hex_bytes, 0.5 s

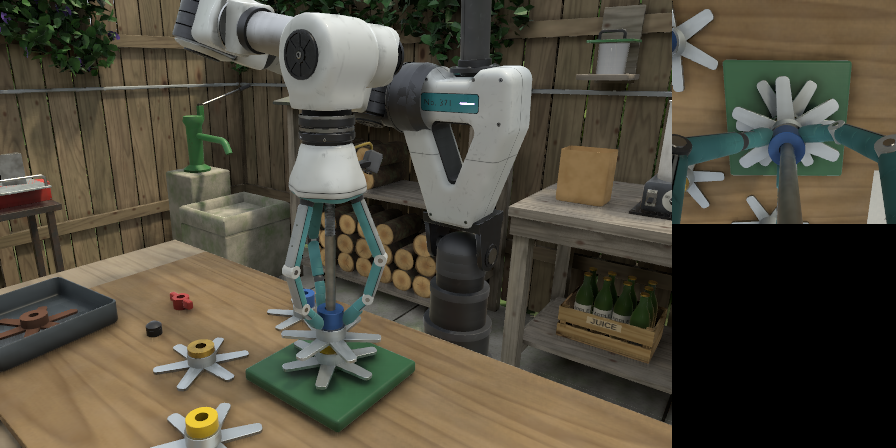R -11 277 540, 0 100 0, 33 0 -94, 25, tips 0 -17 199, 18 10 199, -15 10 199. Base. Camera 376, 0 29 96, 100 1 0

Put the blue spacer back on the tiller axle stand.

807802810800800800D6D7F375682C90A88986471686E84E800800800
